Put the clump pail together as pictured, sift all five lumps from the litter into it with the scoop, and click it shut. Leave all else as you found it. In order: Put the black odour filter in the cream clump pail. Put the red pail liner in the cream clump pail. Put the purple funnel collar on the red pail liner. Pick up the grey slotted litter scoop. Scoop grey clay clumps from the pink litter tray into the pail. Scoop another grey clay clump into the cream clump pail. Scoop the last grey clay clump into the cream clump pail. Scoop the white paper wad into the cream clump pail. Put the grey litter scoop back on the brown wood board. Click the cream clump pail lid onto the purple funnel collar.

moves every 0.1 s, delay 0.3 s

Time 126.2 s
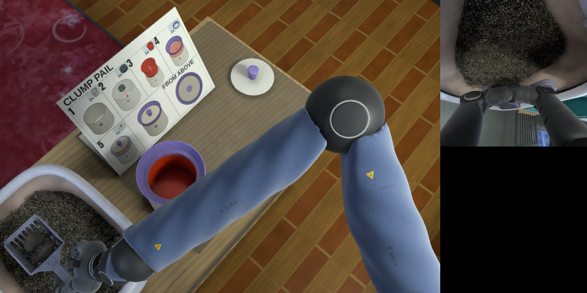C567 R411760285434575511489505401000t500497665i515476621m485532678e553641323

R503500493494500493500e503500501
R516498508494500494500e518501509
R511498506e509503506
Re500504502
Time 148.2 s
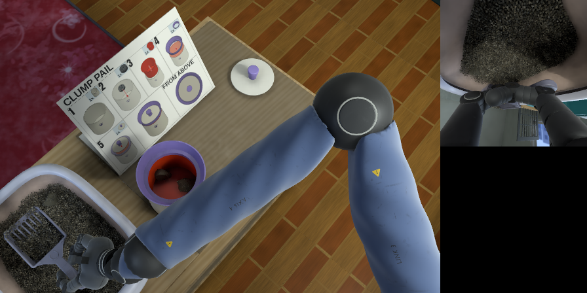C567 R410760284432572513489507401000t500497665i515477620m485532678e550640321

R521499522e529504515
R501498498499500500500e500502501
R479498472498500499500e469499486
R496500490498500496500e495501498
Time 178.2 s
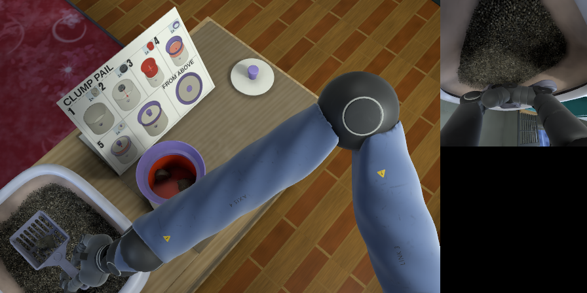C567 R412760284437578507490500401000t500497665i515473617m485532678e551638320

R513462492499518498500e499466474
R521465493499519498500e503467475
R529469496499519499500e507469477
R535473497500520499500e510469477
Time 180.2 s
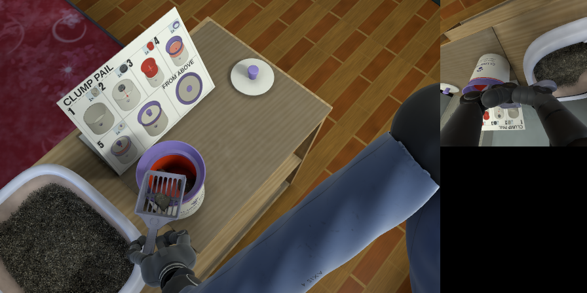C567 R465739295472581552410496457000t500497665i515473617m485532678e563604294

R503486513487500503500e547517526
R501483506484500503500e546518524
R500481502483499503500e544520523
R500482501482499503500e542523524
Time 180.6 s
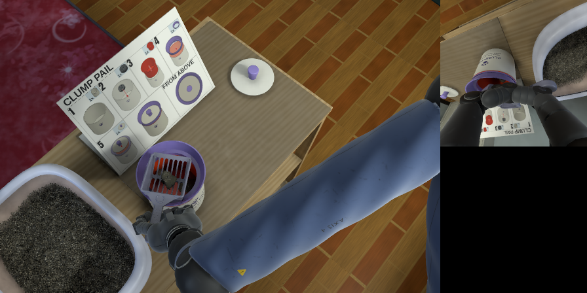C567 R468736307471586541410489459000t500497665i515473617m485532678e583612308

R500482502481500503500e539525523
R501483503481500503500e535526521
R501483503481499503500e532527520
R501483504482499504500e529528519
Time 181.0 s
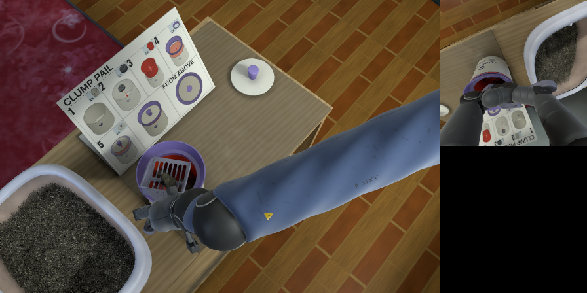C567 R468730308467592521410476462000t500497665i515473617m485532678e596618314

R501484507482500504500e527529518
R501486509481500503500e524529518
R502486511481500503500i500502502e521529517
R502487511482499503500e518528515
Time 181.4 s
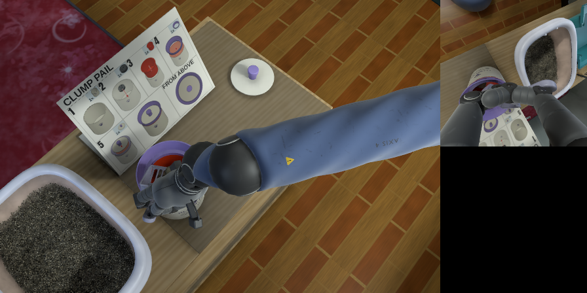C567 R468724309462593496412463470000t500497665i515473617m485532678e609627321

R502491507489499502500
R501496502496500501500
hold
R499499497500500500500
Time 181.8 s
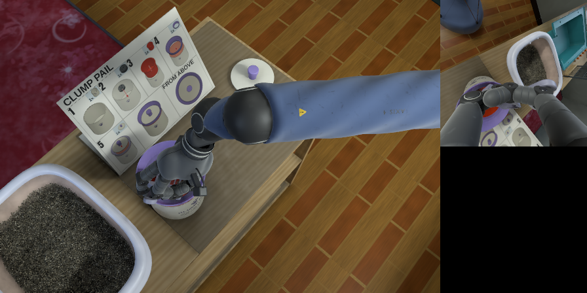C567 R469719314458586472414452482000t500497665i515475619m485532678e618639328

hold
hold
hold
hold
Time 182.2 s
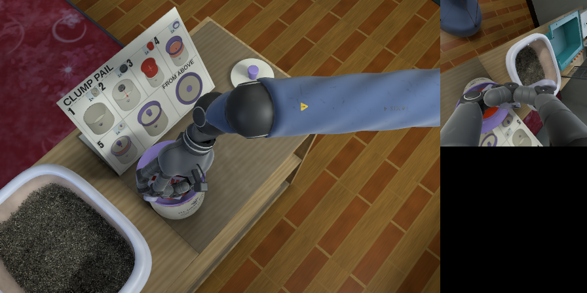C567 R469719314458586472414452482000t500497665i515475619m485532678e618640328

R500498498
hold
hold
hold
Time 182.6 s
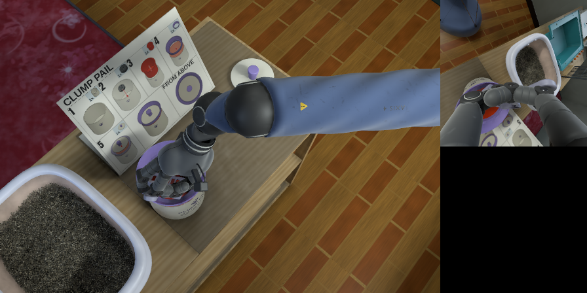C567 R469719314458586472414452482000t500497665i515475619m485532678e618640328

hold
hold
hold
hold
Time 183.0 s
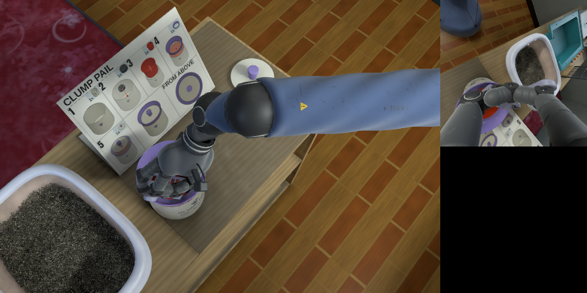C567 R469719314458586472414452482000t500497665i515475619m485532678e618640328

hold
hold
hold
hold
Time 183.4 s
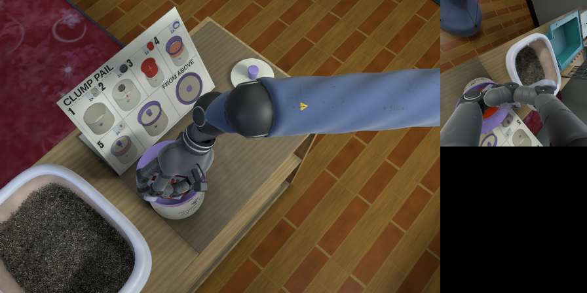C567 R469719314458586472414452482000t500497665i515475619m485532678e618640328

hold
hold
hold
hold
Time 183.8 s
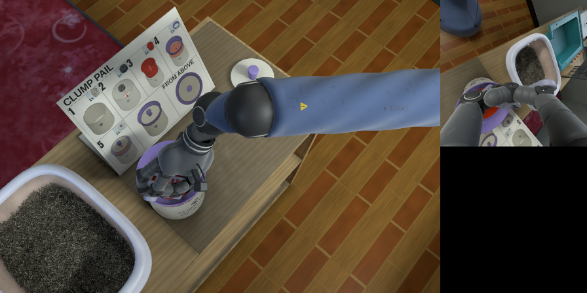C567 R469719314458586472414452482000t500497665i515475619m485532678e618640328

hold
hold
hold
hold
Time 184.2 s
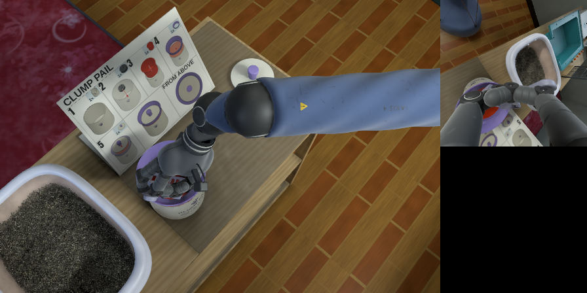C567 R469719314458586472414452482000t500497665i515475619m485532678e618640328

hold
hold
hold
hold
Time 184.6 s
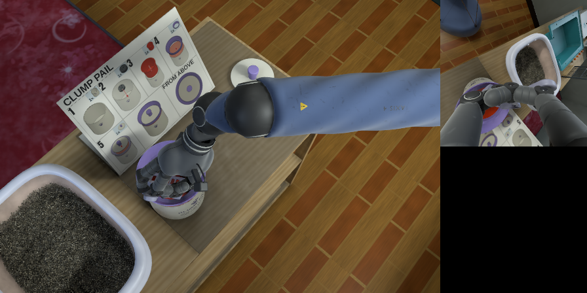C567 R469719314458586472414452482000t500497665i515475619m485532678e618640328

hold
hold
hold
hold
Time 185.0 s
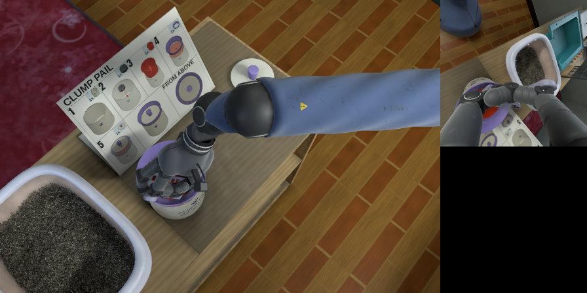C567 R469719314458586472414452482000t500497665i515475619m485532678e618640328

hold
hold
hold
hold
